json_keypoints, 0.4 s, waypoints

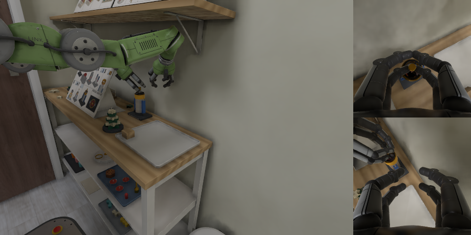R 634 -125 221, 39 54 -75, 81 -58 0, 27, tips 18 -21 146, 18 22 147, -18 22 147, -18 -21 147. L 636 11 165, 57 -39 -72, -56 -83 0, 0, tips 18 6 144, 18 -6 143, -18 -11 146, -18 13 145. Base. Camera 19 -691 403, 74 54 -40, 61 -79 7
{"right": {"points": [588.2, -190.3, 310.6, 615.3, -111.6, 221.1, 653.4, -139.0, 220.8], "thumb": [18.4, -21.4, 146.4], "index": [18.4, 21.6, 146.7], "middle": [-18.4, 21.8, 146.9], "ring": [-18.4, -21.2, 146.8]}, "left": {"points": [567.1, 58.2, 251.6, 630.4, 3.1, 165.3, 641.7, 19.6, 165.3], "thumb": [18.4, 6.0, 143.7], "index": [18.4, -6.0, 143.1], "middle": [-18.4, -11.3, 145.6], "ring": [-18.4, 12.8, 145.4]}, "base": [0.0, 0.0, 0.000]}

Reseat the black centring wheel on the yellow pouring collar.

{"right": {"points": [588.4, -190.2, 310.6, 615.7, -111.7, 220.9, 653.4, -138.9, 220.7], "index": [18.4, 21.0, 146.5], "middle": [-18.4, 22.1, 147.0], "ring": [-18.4, -21.6, 147.0]}, "left": {"points": [567.0, 58.6, 241.3, 630.3, 3.5, 155.0, 641.6, 20.0, 155.0], "thumb": [18.4, 1.5, 141.2], "index": [18.4, 0.7, 139.6], "middle": [-18.4, 3.4, 138.9], "ring": [-18.4, -1.2, 139.3]}, "base": [0.1, 0.0, 0.000]}
